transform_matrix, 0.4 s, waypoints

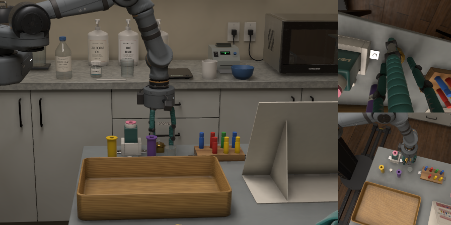R 571 27 18, 1 0 -100, 54 84 0, 62. Camera 460 -1724 629, 8 96 -27, 100 -8 1
matrix: -0.841 0.541 0.007 0.571 0.541 0.841 -0.004 0.027 -0.008 0.001 -1.000 0.018; gripper: 0.062

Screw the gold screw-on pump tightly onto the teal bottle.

matrix: -0.841 0.541 0.008 0.572 0.541 0.841 -0.003 0.027 -0.009 0.002 -1.000 0.018; gripper: 0.021
